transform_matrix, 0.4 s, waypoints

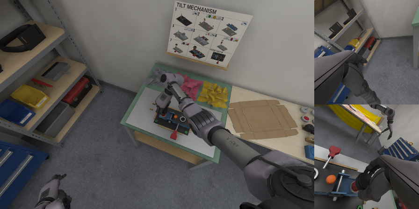R 530 -317 872, 0 0 -100, -18 98 0, 48, tips 15 14 124, 23 77 125, 5 77 126, -11 40 66, -27 38 60. L 456 339 889, 0 0 -100, -100 0 0, 96, tips 15 12 123, 26 -105 124, 5 -106 125, -16 -106 122, -40 -102 103. Base. Head -36 60. Camera 214 -39 1668, 41 -29 -87, -58 -81 0
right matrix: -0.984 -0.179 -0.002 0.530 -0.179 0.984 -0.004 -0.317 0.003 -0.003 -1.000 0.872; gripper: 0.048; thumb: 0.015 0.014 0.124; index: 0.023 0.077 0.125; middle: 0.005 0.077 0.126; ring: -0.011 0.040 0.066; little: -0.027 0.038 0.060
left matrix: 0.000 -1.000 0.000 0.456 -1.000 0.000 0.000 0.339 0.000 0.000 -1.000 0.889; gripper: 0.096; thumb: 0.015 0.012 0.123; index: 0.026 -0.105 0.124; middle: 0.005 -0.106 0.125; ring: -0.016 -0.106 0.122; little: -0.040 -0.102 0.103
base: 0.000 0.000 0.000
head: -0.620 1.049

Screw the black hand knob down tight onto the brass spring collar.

right matrix: -0.811 0.585 -0.001 0.529 0.585 0.811 -0.006 -0.316 -0.003 -0.005 -1.000 0.871; gripper: 0.030; thumb: 0.016 0.026 0.123; index: 0.023 0.071 0.124; middle: 0.005 0.071 0.124; ring: -0.011 0.040 0.063; little: -0.027 0.038 0.057
head: -0.618 1.049
